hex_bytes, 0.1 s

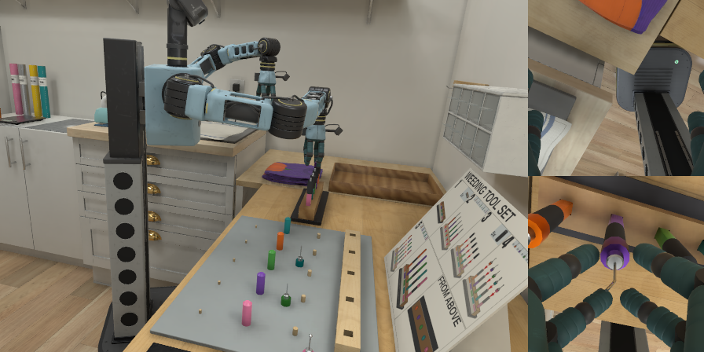R 188 321 1243, 0 100 0, 4 0 -100, 23, tips 18 -19 131, 19 20 131, -19 11 128, -19 -11 127. L 15 168 1510, 0 100 0, 21 0 -98, 112, tips 19 66 131, 19 -66 131, -19 -66 131, -19 66 131. Base. Camera 466, 2 29 96, 100 -6 0

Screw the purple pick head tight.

800800800800800800CA580080080080080080080081680F8007EA80F800800800800800800000800800800800800800800800800800800800800800800
